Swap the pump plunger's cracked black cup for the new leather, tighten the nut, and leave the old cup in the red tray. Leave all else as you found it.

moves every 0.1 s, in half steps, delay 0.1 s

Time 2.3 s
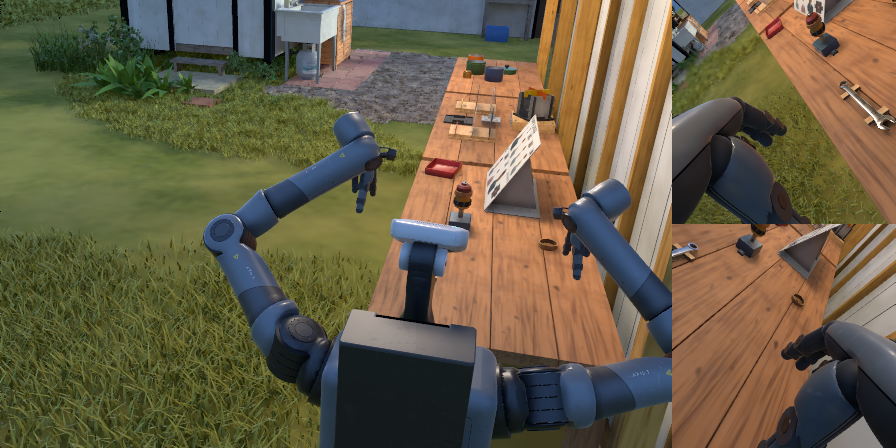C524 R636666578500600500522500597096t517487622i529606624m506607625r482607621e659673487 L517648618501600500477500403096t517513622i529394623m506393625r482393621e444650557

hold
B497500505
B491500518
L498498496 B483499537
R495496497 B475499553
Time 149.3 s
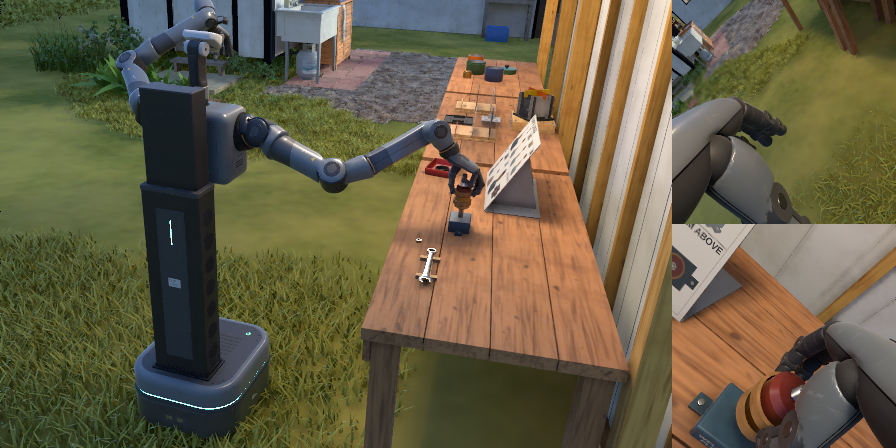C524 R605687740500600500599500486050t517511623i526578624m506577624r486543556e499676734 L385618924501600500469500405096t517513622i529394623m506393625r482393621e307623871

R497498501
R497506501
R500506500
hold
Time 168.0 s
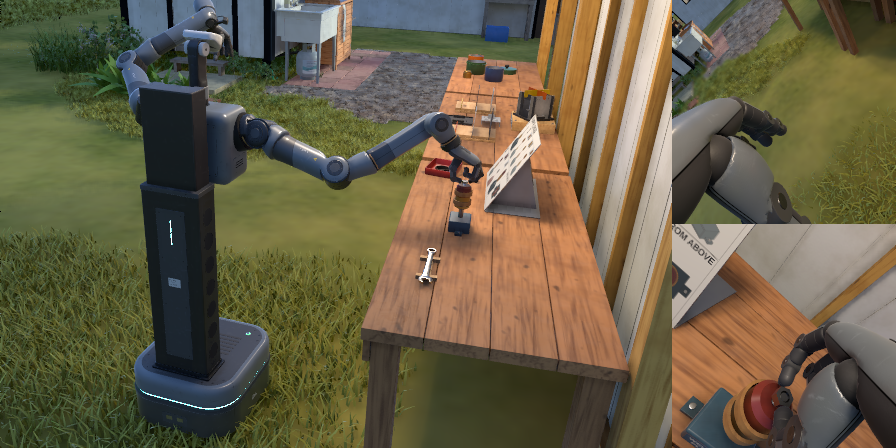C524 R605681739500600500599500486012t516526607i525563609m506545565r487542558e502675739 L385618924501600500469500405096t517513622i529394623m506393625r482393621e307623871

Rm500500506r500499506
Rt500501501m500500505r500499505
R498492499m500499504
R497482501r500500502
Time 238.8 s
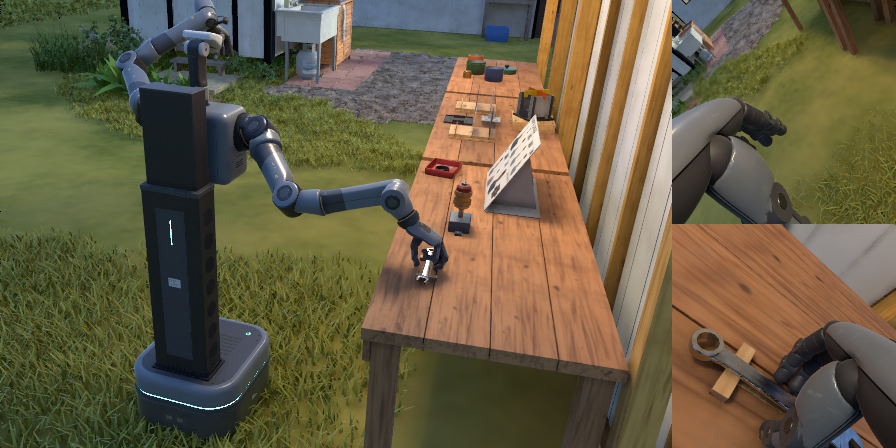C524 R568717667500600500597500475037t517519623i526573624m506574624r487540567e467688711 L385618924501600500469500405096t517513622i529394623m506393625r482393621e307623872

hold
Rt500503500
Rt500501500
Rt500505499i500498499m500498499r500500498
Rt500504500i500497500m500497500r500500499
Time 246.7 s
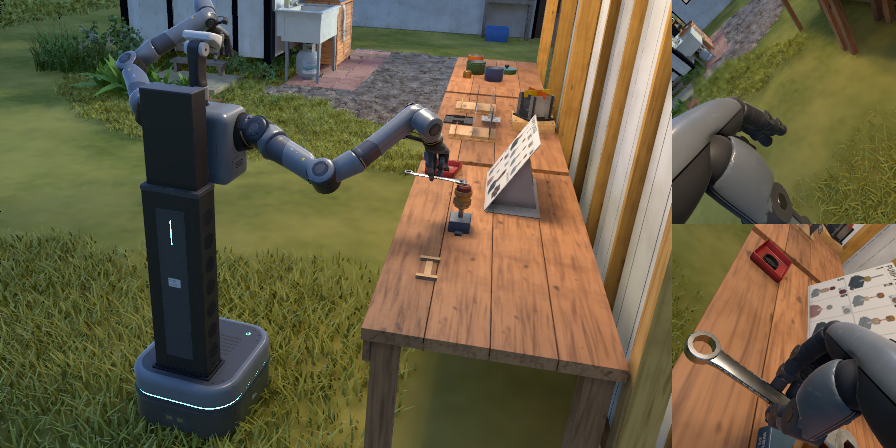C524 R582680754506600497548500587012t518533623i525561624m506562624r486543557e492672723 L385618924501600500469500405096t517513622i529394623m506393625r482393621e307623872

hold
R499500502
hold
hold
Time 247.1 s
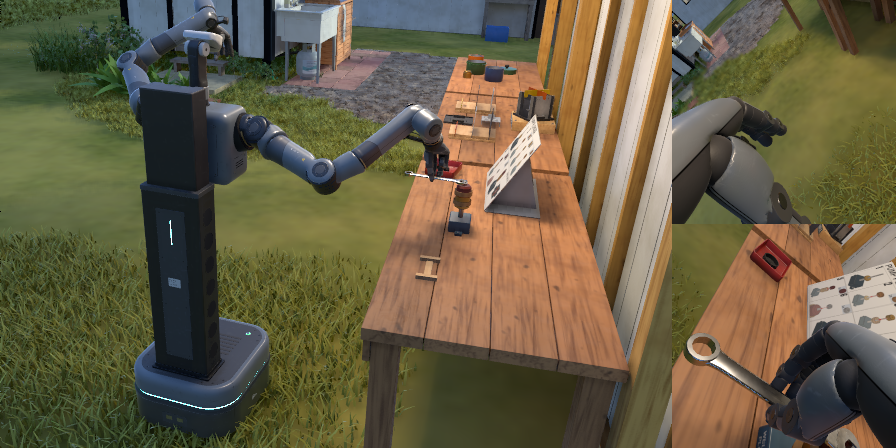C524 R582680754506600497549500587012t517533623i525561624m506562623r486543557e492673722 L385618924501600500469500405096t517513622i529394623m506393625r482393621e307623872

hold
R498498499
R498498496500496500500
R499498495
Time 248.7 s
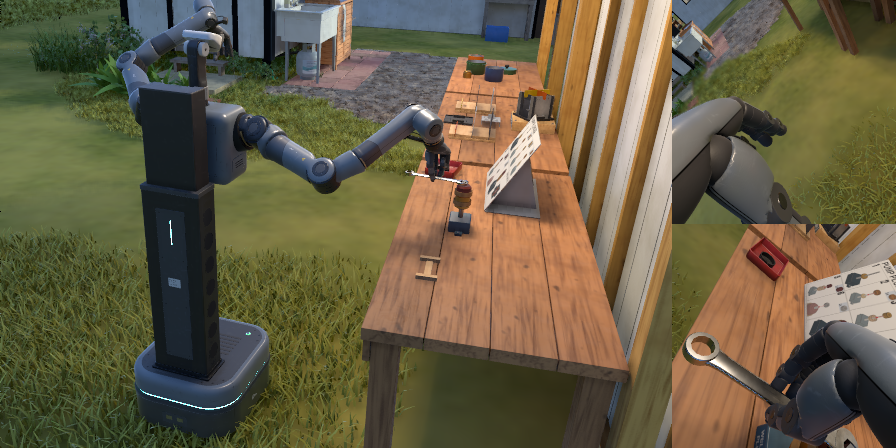C524 R582680753506600497550499587012t517533623i525561624m506562623r486543557e492672723 L384618924501600500469500405096t517513622i529394623m506393625r482393621e307623872

Rt502522492
hold
hold
hold
R506500506498502499500t504527489i499486495m500490496
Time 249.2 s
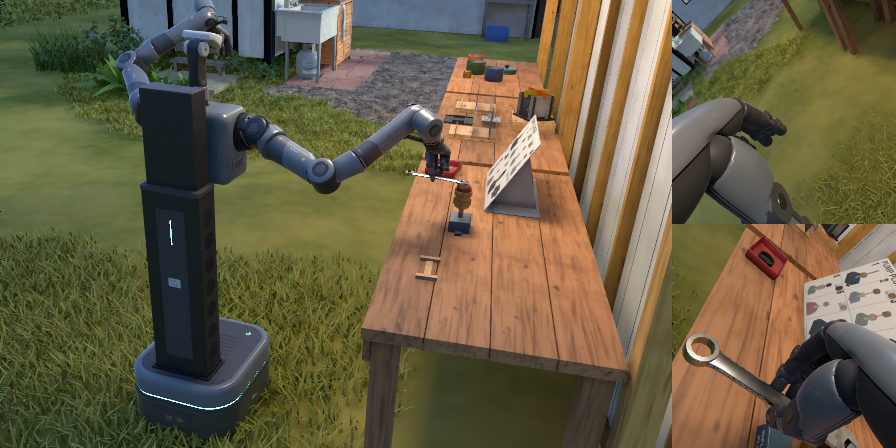C524 R582680753506600497551499586012t517533623i525561624m506562623r486543557e492673723 L385618924501600500469500405096t517513622i529394623m506393625r482393621e307623872

R510498511498506499500t505535483i498481492m500485493
R513498517497510501500t505537482m500485493
R517500522497512501500t506538481
R519500523498510499500i499484493m500487494
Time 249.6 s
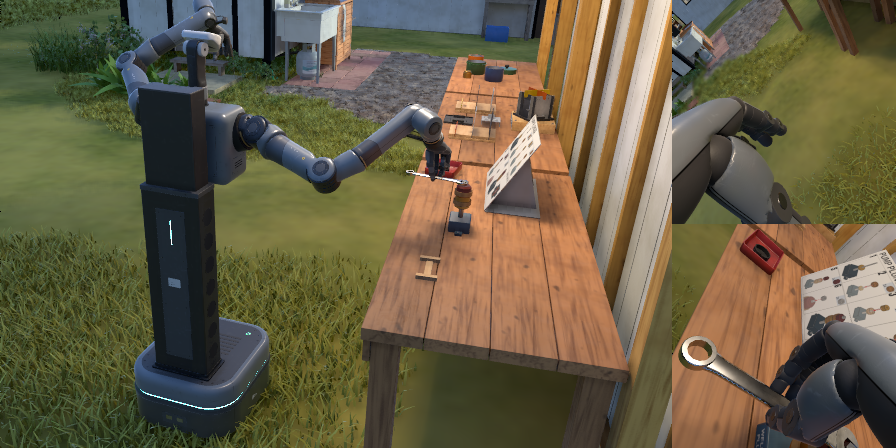C524 R583680754505600495556502583011t516531624i524558623m506560623r486543557e492672723 L384618924501600500468500405096t517513622i529394623m506393625r482393621e307623872

R519500523500506500500t506540480i499485493m500487493 L505502503
R517500522 L504502505
hold
hold
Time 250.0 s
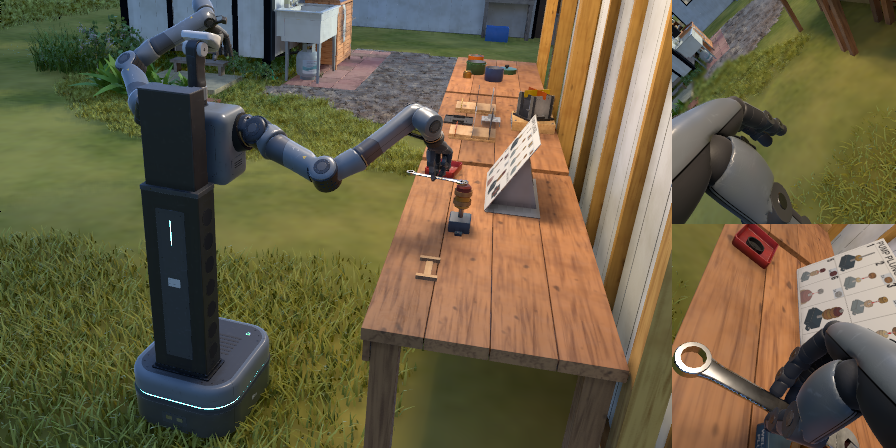C524 R584680756503600494559503581012t515527624i524554622m506556621r486543557e493671724 L384618923501600500468501405096t517513622i529394623m506393625r482393621e307623872

R513498517
R513500517502498497500
R511500513501488498500i499489495m500492496
R507500509500478500500m500493497
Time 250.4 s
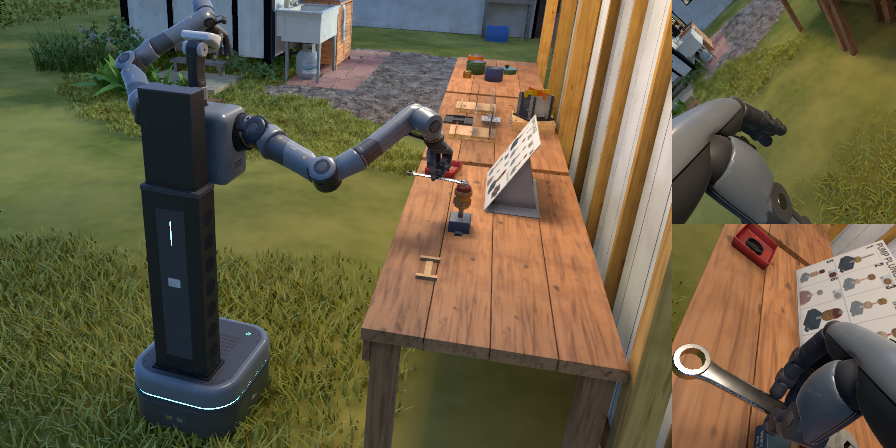C524 R584680756504600494556503583011t516526624i524553621m506554620r486543557e494671724 L384618923501600500468501405096t517513622i529394623m506393625r482393621e307623872

R504500505501482498500
R502500501
R499500497 L507502504
R499502497503500499500t505529485i499490496m500493497
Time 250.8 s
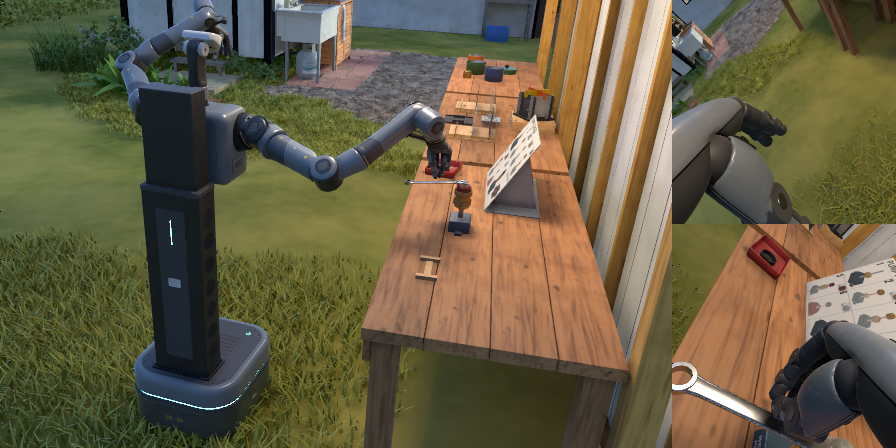C524 R584680756505600495550502587000t516545619i524552621m506551619r486543557e494671724 L384618924501600500469500405096t517513622i529394623m506393625r482393621e307623872

R497500494i499487495
R496500491t501494504i500503503m500504505r500497510 L501498498
R498500492t501496504i500502502m500503505
Ri500500502m500502504 L503500499
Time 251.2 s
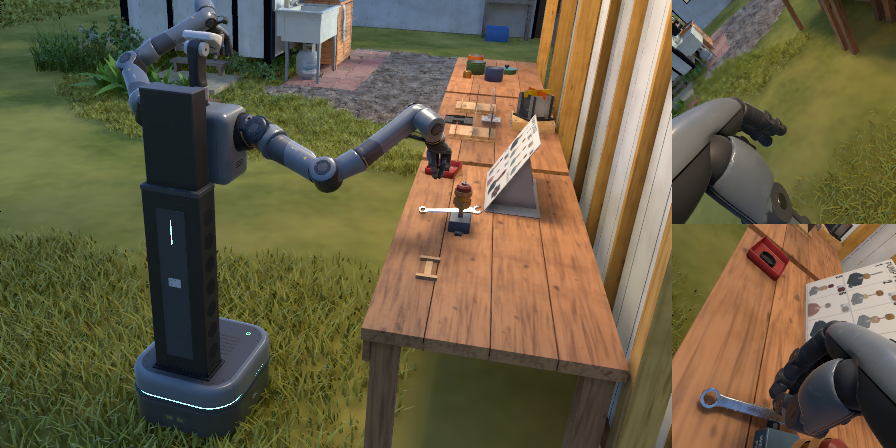C524 R583680755506600496550500587000t516543621i524554624m506553622r487541561e493672724 L385618924501600500469500405096t517513622i529394623m506393625r482393621e307623872

R501500503i500497500m500498501
Rt501505499i500498499m500497499 L497500501
R501498503t503520492i499490496m500490495r500501498 L496500500
R500498504t505531484i499485493m500486492r500500497 L496500500
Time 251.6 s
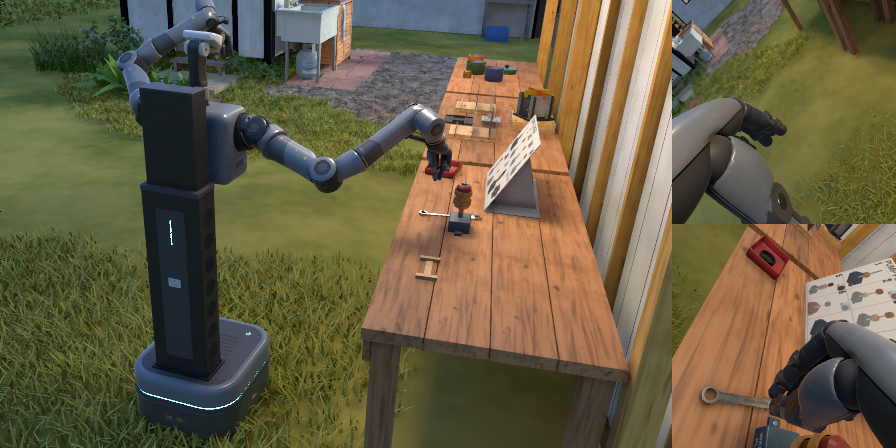C524 R584680755505600496550501587000t517542623i524554624m506552624r487540567e493672724 L385618924501600500469500405096t517513622i529394623m506393625r482393621e307623872

Rt503522490i499488496m500490495r500500497
Rt502513495i499492497m500495498r500500497
Rt501506498i500496499m500499499r500500497
Rt501502498i500501500
Rt500487503i502517504m500492489r500500499
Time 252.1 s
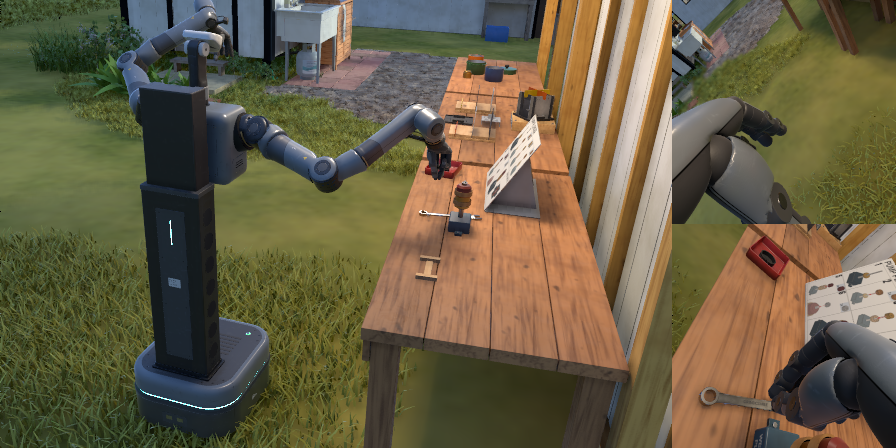C524 R584680755506600496550501587000t516545623i524554625m506551624r487541562e493672724 L385618924501600500469500405096t517513622i529394623m506393625r482393621e307623872

Rt497464503i503536503m500488472r500500502
Rt497453501i504540500m500492463r500500504
Rt500461499i503530497m500501465r500500505
Rt502474496i502520495m500504480
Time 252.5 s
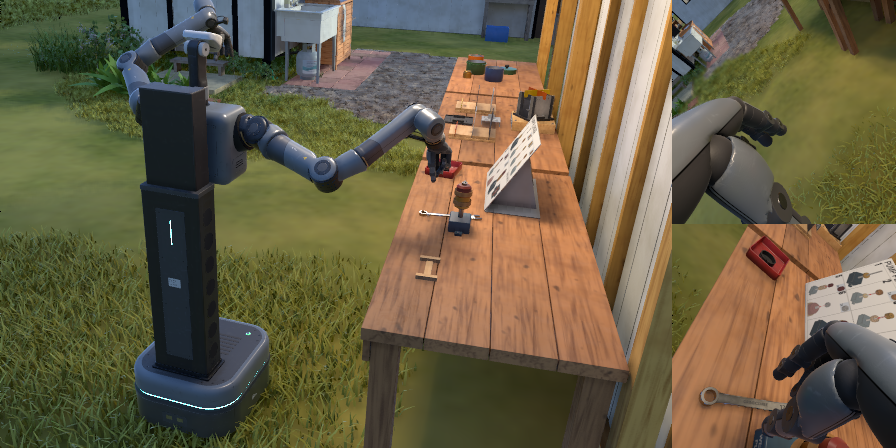C524 R584680755506600496550501587030t515516626i527586628m506540597r487540563e493672724 L385618924501600500469500405096t517513622i529394623m506393625r482393621e307623872

Rt502484496m500502492
Rm500501496
hold
Rt500499500
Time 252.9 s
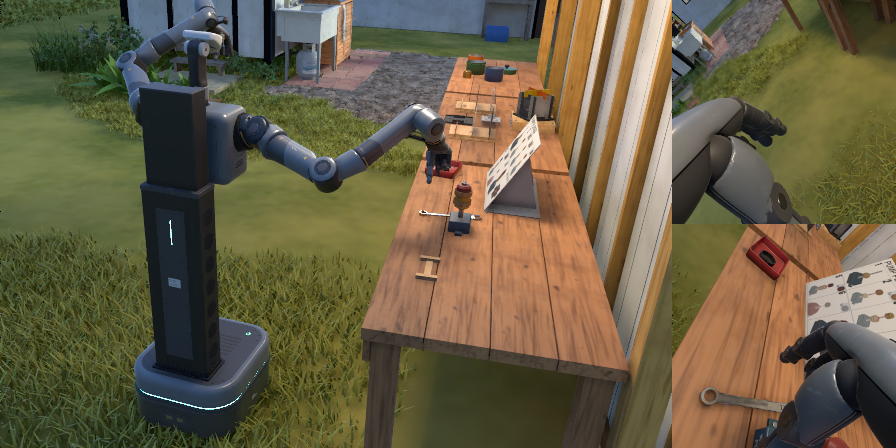C524 R584680755506600496550501587068t516488622i529601625m506543577r487540566e493672724 L385618924501600500469500405096t517513622i529394623m506393625r482393621e307623872

hold
Rt500509502i500499500
R501504503500498500500t500512502i499494500
R500510507500494500500t500511501i499490500
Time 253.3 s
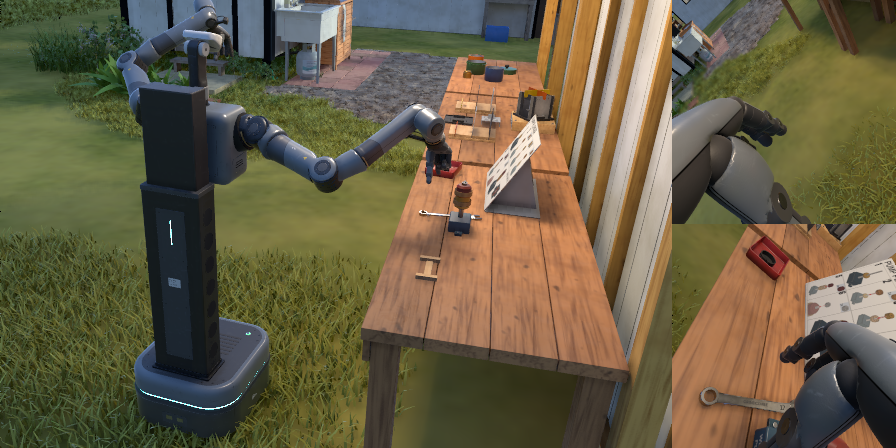C524 R584680755506600496550501587068t516488622i529601625m506544575r487540566e493672724 L385618924501600500469500405096t517513622i529394623m506393625r482393621e307623872

R501518510501492503500t500510498i499491499
R500522512501490503500t500510493i499492494
R502524513502488501500t500513486i499490488
R502524513502488504500t500512486i499489485
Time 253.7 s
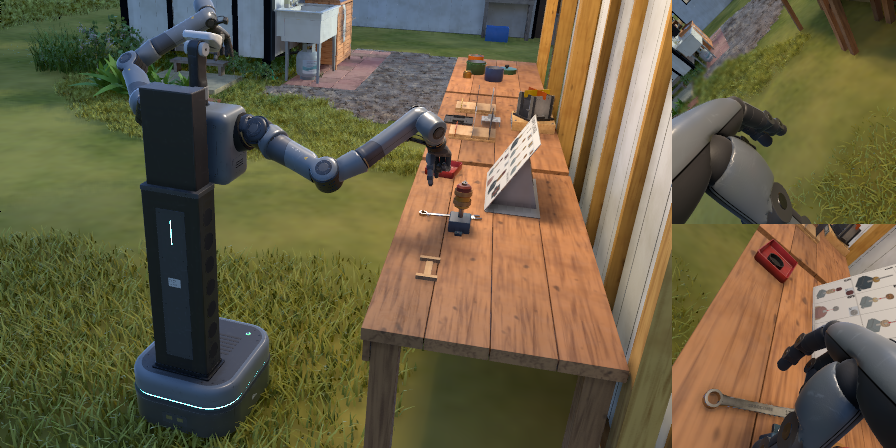C524 R584683757505600497545501589046t517504622i527589624m506544575r487540566e494672725 L385618924501600500469500405096t517513622i529394623m506393625r482393621e307623872

R500524512502490504500t500511490i499490489
R500524512501490503500t500511496i499490495
R502524513501488503500t501506500i500499500
R502522513502488501500t501508498i499492497m500499498r500500499
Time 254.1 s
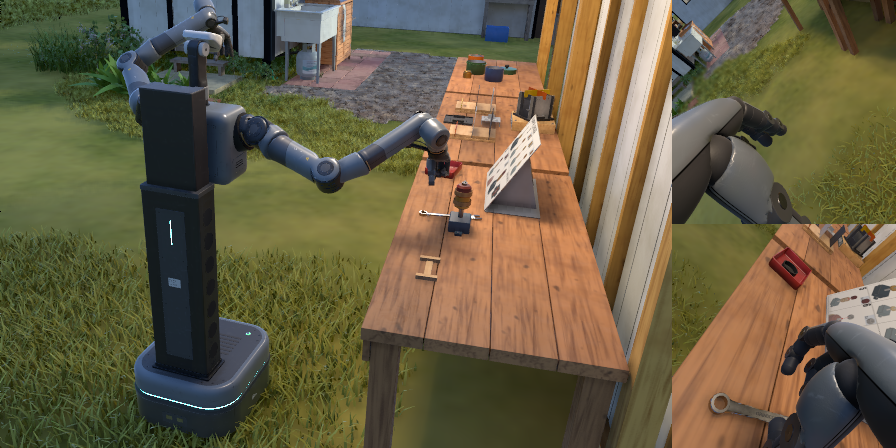C524 R584689760503600498537501593024t517519608i527575610m506544575r487540566e495673727 L385618924501600500469500405096t517513622i529394623m506393625r482393621e307623872

R502524513502490501500t500501499i499496499m500499500r500500501
R501526510501490503500
R501526510501488503500t500500501i500499501m500500501r500500501
R502524508501488503500t501503500i500495499m500500499r500500499
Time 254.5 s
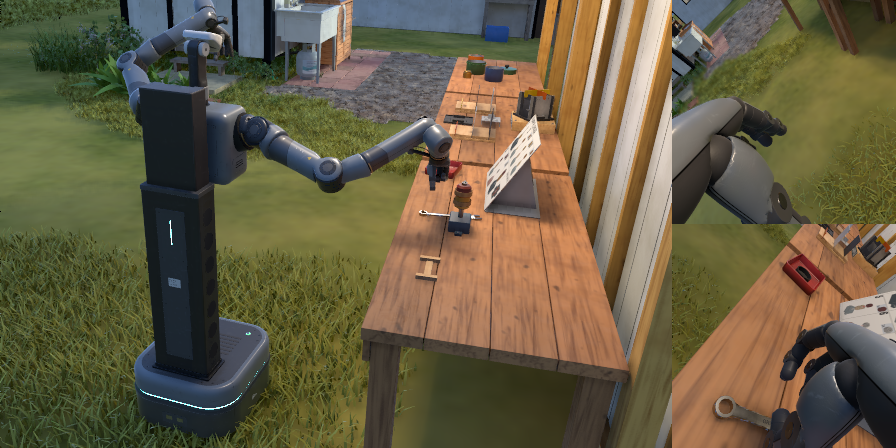C524 R584695763501600499528500596016t517523607i526569609m506543575r487540567e497674730 L385618924501600500469500405096t517513622i529394623m506393625r482393621e307623872

R503524506t501512497i499487495m500500497r500500497
R502524504t500500499i500499500m500501500r500500499
R501524503t499497501i500504502m500500501r500500501
R503522502
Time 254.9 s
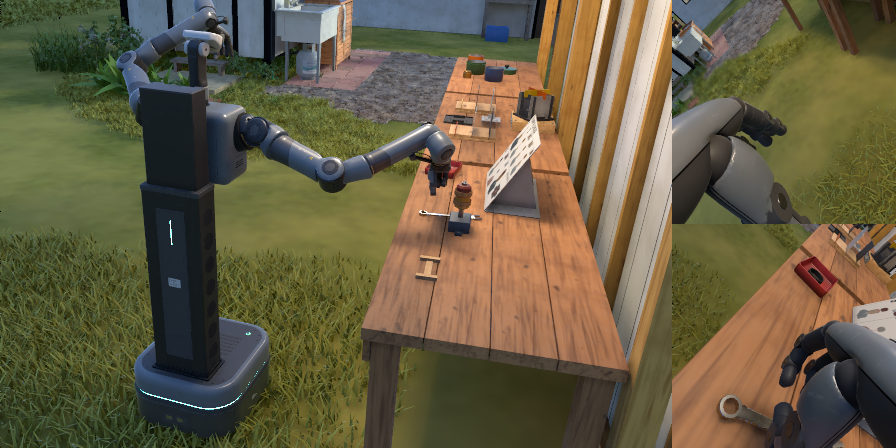C524 R585700764500600500524500597005t518530606i525560606m506544573r487540565e498674731 L385618924501600500469500405096t517513622i529394623m506393625r482393621e307623872

R503522502m500500501
R502524501
R503524499i500501500
R503522499
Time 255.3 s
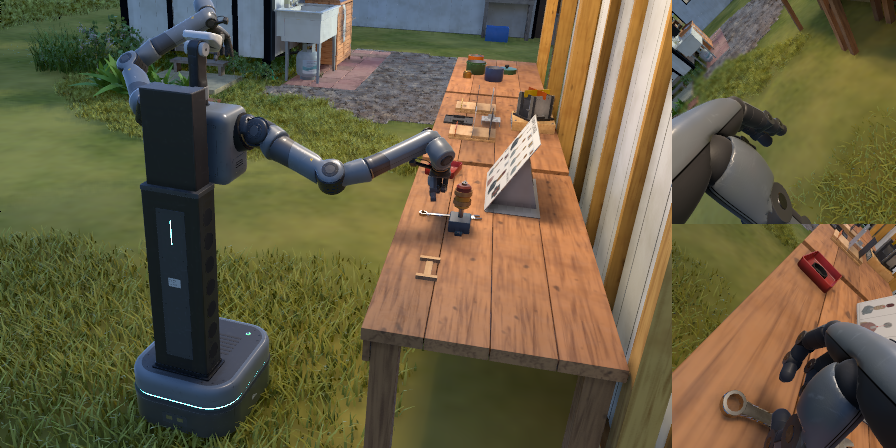C524 R585706765500600500524500597015t517524608i526568609m506544575r487540567e497677732 L385618924501600500469500405096t517513622i529394623m506393625r482393621e307623872

R503522499
R503522499
R503518499
R501512498
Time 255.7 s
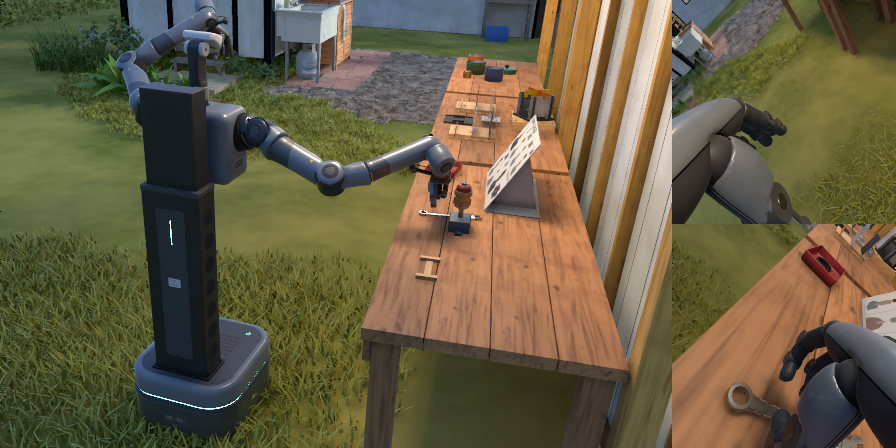C524 R586710765500600500524500597015t517524608i526568609m506544575r487540567e497678732 L385618924501600500469500405096t517513622i529394623m506393625r482393621e307623872

R500506500
hold
hold
R500504500
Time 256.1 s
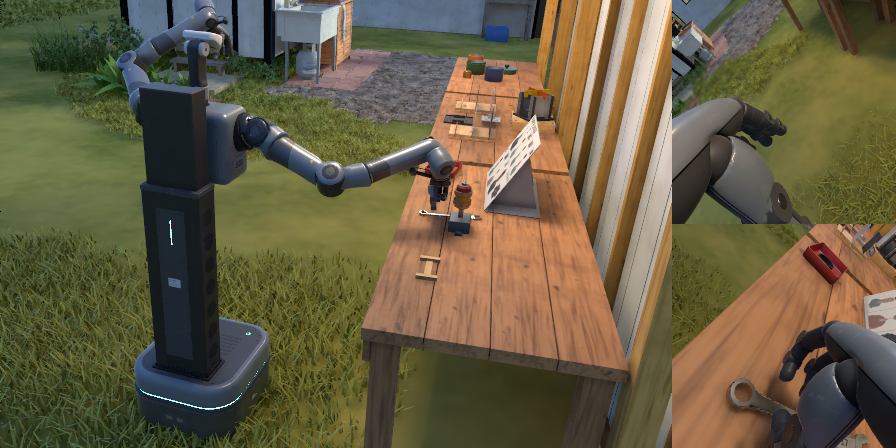C524 R586712765500600500524500597015t517524608i526568609m506544575r487540567e497679733 L385618924501600500469500405096t517513622i529394623m506393625r482393621e307623872

R501510498
R501516498500498500500
R500518500
R498520499500498500500
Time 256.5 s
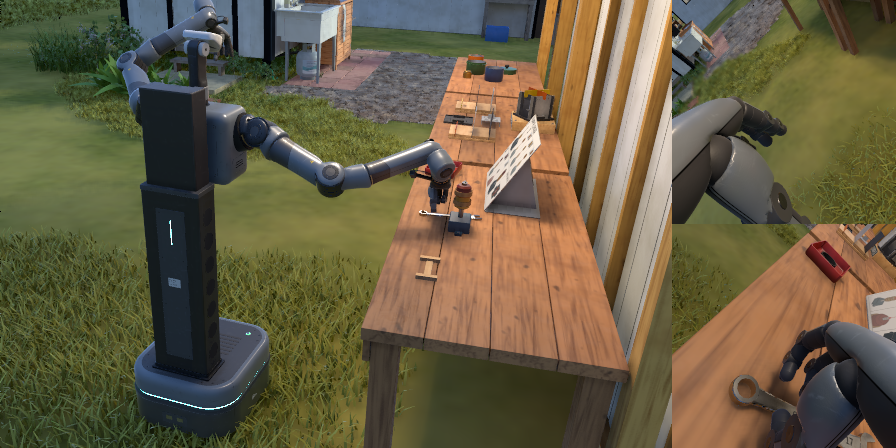C524 R586715765500600500523500597015t517524608i526568609m506544575r487540567e497679733 L385618924501600500469500405096t517513622i529394623m506393625r482393621e307623872

R498520499
R500514500
R500508500
R500504500
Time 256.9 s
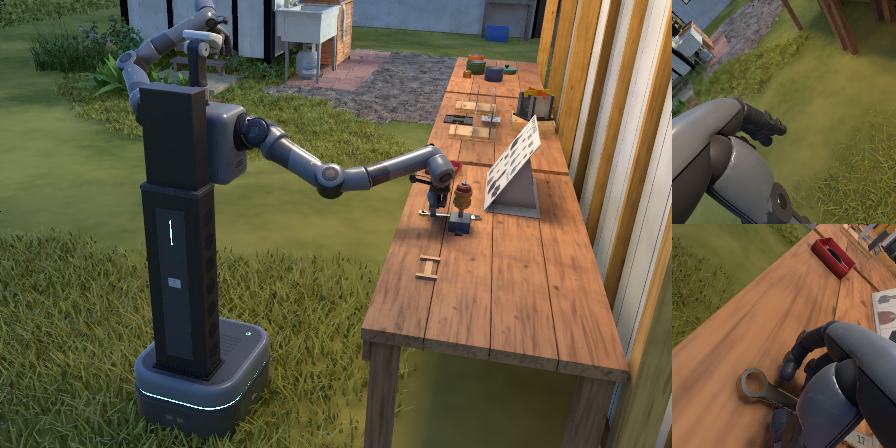C524 R586718765500600500522500597015t517524608i526568609m506544575r487540567e497680733 L385618924501600500469500405096t517513622i529394623m506393625r482393621e307623872

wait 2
R500500500
R500502500
R500504500
R500504500
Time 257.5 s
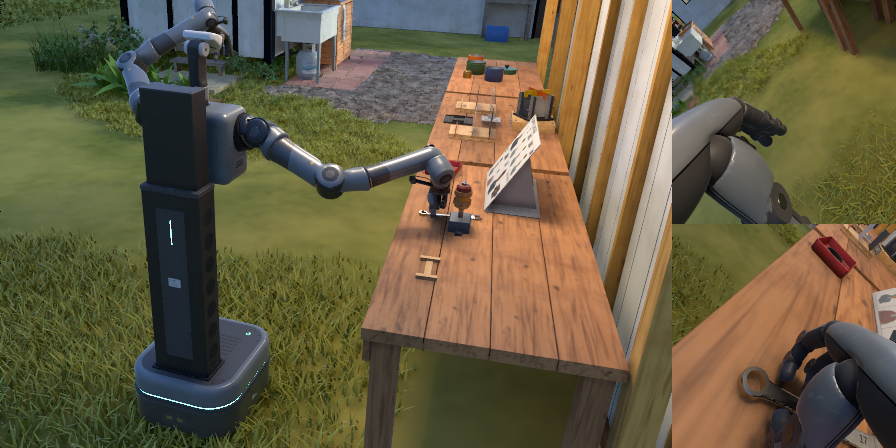C524 R586719765500600500522500597015t517524608i526568609m506544575r487540567e497681734 L385618924501600500469500405096t517513622i529394623m506393625r482393621e307623872

R500504500
R500504500
R498506499
R498506499
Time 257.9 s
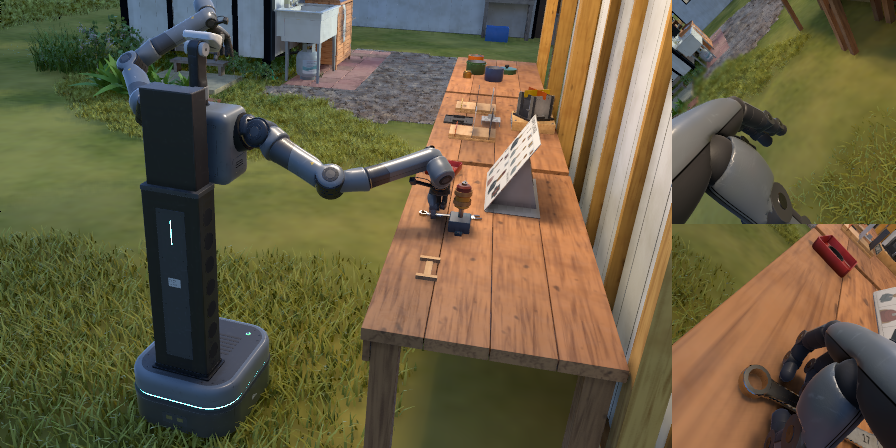C524 R586720765500600500522500597015t517524608i526568609m506544575r487540567e497681734 L385618924501600500469500405096t517513622i529394623m506393625r482393621e307623872

R500500500
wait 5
Rt500501500i500499500
Rt500505500i499495500
hold
Ri499495500
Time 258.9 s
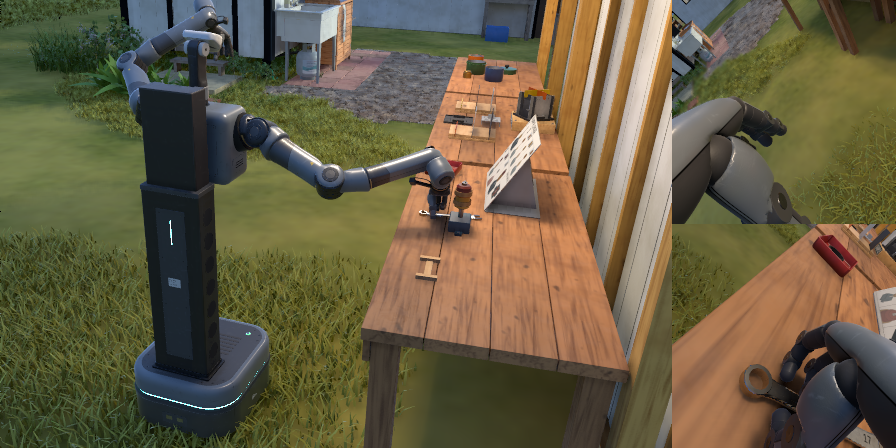C524 R586720765500600500522500597013t517525608i526567609m506544575r487540567e497681734 L385618924501600500469500405096t517513622i529394623m506393625r482393621e307623872

Ri499495500
Rt500501500i499495500
Rt500502500i499495500
Rt500503500i499495500
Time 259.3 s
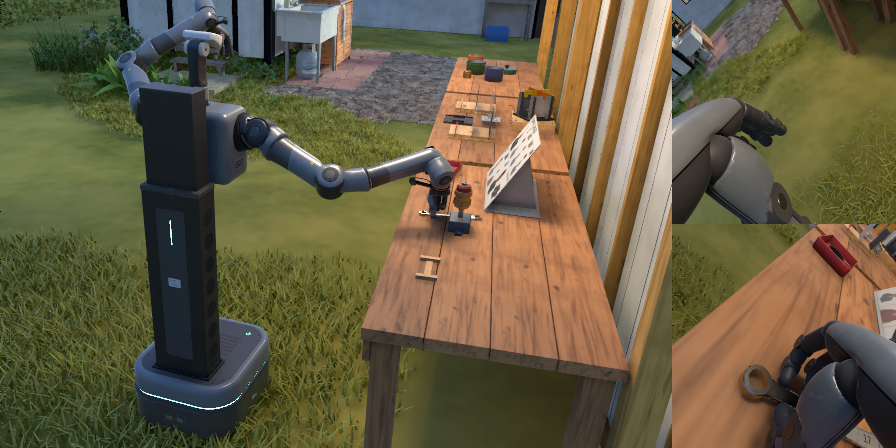C524 R586720765500600500522500597006t517529608i525560609m506544575r487540567e497681734 L385618924501600500469500405096t517513622i529394623m506393625r482393621e307623872

Rt500500499i500499499
Rt501502498i500498498m500500498r500500498
Ri500498498m500500497r500500497
Rt501504499i500496499
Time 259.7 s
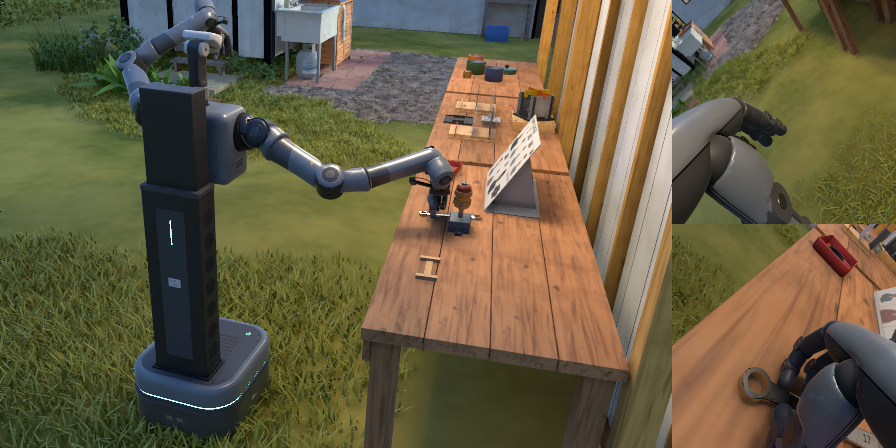C524 R586720765500600500522500597005t517529608i525558609m506544575r487540567e497681734 L385618924501600500469500405096t517513622i529394623m506393625r482393621e307623872

R498500499m500500497r500500497
R498502499i500496499m500500497r500500497
Rt501504499m500500497
Rm500500497r500500497
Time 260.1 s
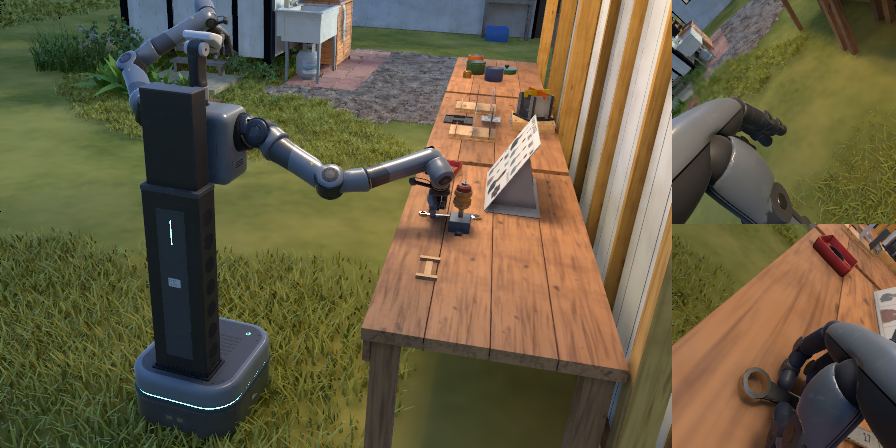C524 R586720765500600500522500597004t517530607i525558609m506544571r487540563e497681734 L385618924501600500469500405096t517513622i529394623m506393625r482393621e307623872

Rm500500497
hold
Rm500500497r500501498
hold
hold
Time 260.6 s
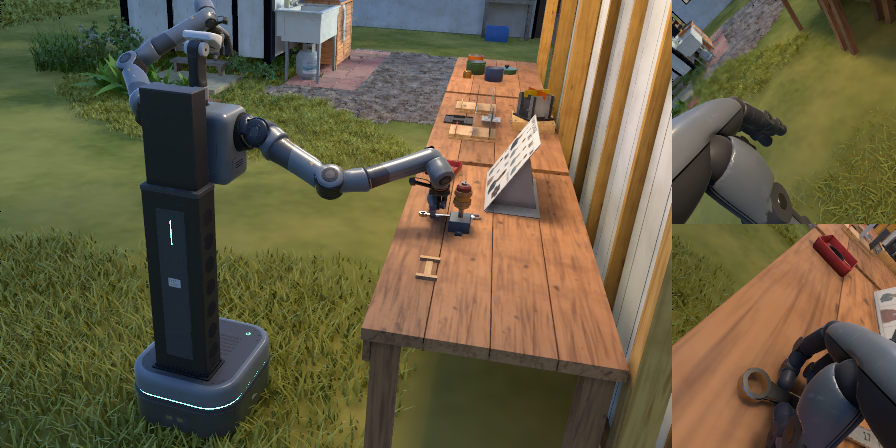C524 R586720765500600500522500597004t517530607i525558609m506544566r487541559e497681734 L385618924501600500469500405096t517513622i529394623m506393625r482393621e307623872

R497502501
R496502502
R490500506
R483500509
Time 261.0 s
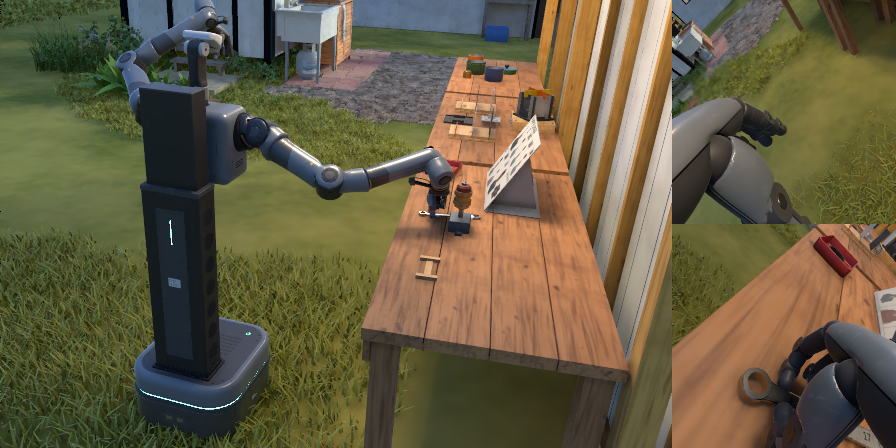C524 R586720765500600500522500597004t517530607i525557609m506544565r487541558e496682733 L385618924501600500469500405096t517513622i529394623m506393625r482393621e307623872

R477500512
R476500514
R474500513
R473500514
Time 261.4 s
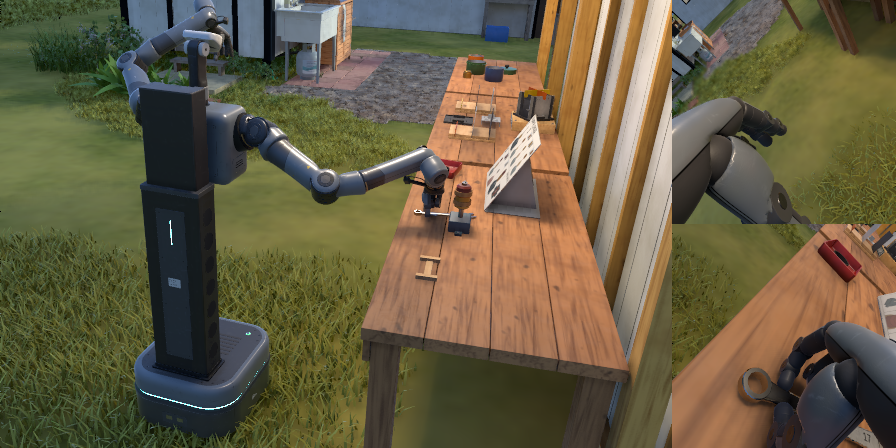C524 R581720767500600499522501597004t517530607i525558609m506544565r487541558e493685730 L385618924501600500469500405096t517513622i529394623m506393625r482393621e307623872

R475500515
R476500514
R480500511502498501500
R486500508
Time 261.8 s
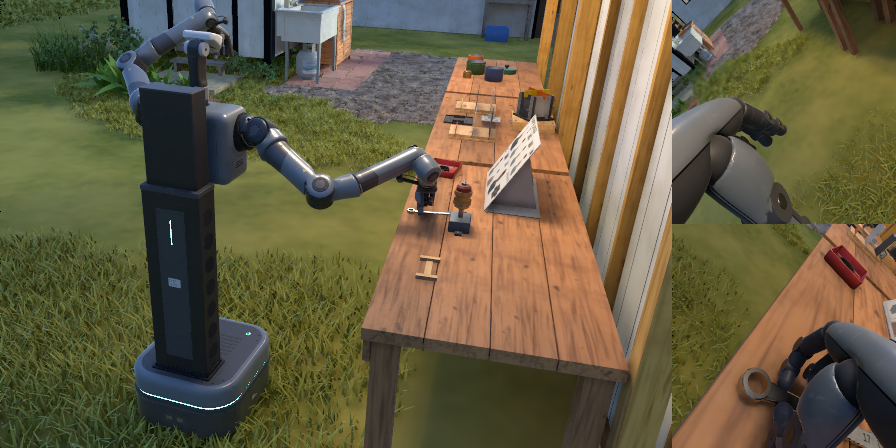C524 R575720771500600499522501597004t517530608i525558609m506544565r487541558e488688727 L385618924501600500469500405096t517513622i529394623m506393625r482393621e307623872

hold
hold
hold
Rt500502499i500498499
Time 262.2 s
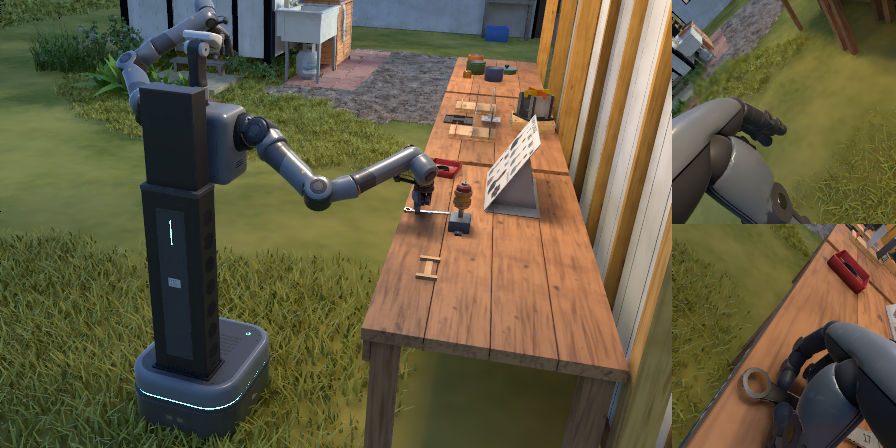C524 R574720771500600500522500598004t517530608i525558609m506544565r487541558e487689727 L385618924501600500469500405096t517513622i529394623m506393625r482393621e307623872

Rt500499500i500499500
Ri500501500
Rt500498500i500502500
Rt500498500i500503500
Rt500497500i500503500
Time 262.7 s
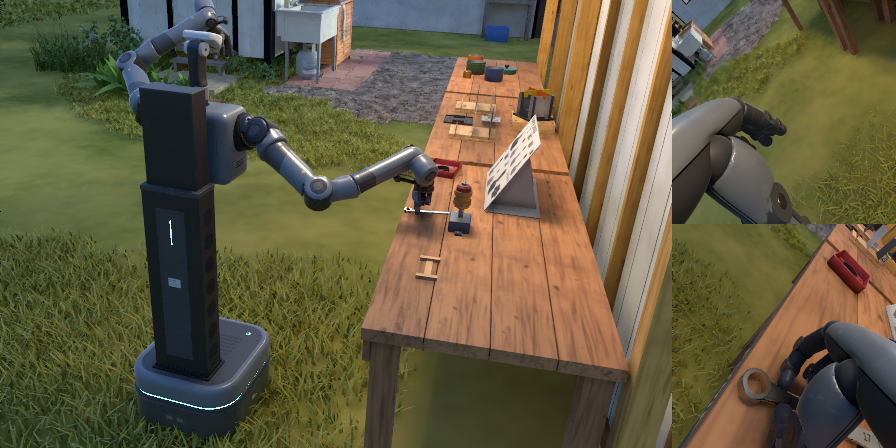C524 R574720771500600500522500598006t517529608i525559609m506544565r487541558e487689727 L385618924501600500469500405096t517513622i529394623m506393625r482393621e307623872

Rt500494501i501509500m500500504r500499503
Rt501497500m500500506r500499505
Rt500499500m500499507r500499506
Ri500502500m500500506r500500505
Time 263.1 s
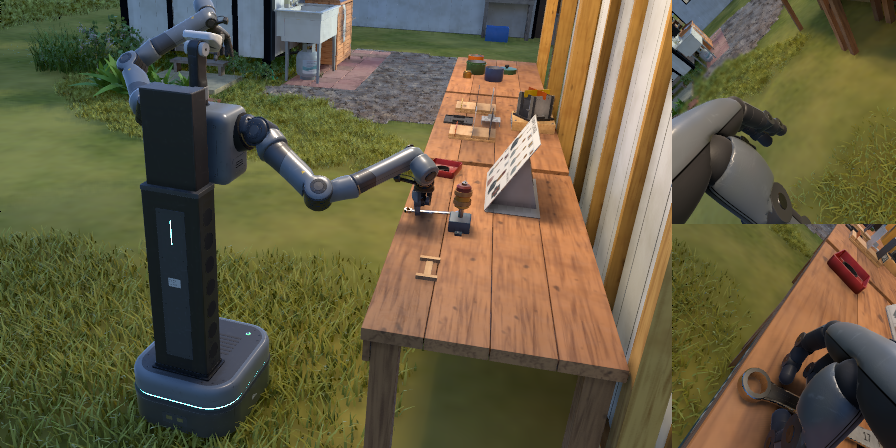C524 R574720771500600500522500598015t517524608i526566609m506544568r487541561e487689727 L385618924501600500469500405096t517513622i529394623m506393625r482393621e307623872

hold
Rr500500502
R500498500m500500501
R500494500m500500501
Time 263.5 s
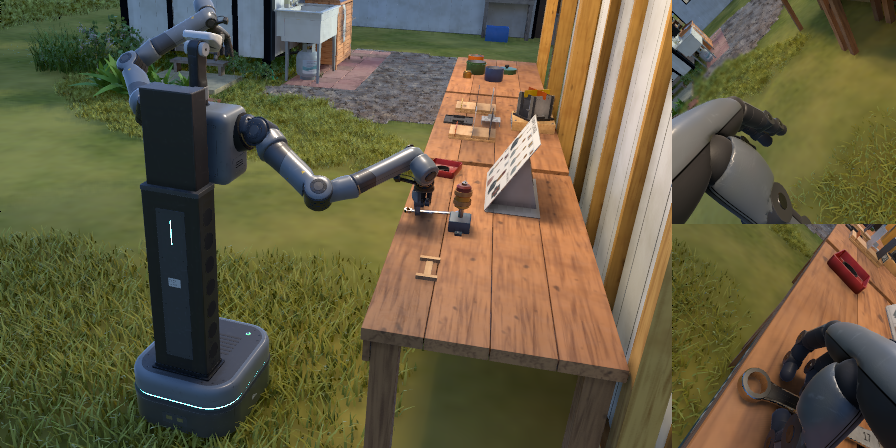C524 R574720771500600500522500598015t517524608i526568609m506544574r487540566e487689727 L385618924501600500469500405096t517513622i529394623m506393625r482393621e307623872

R507494500
R521496496
R534498494500502500500
R541500494
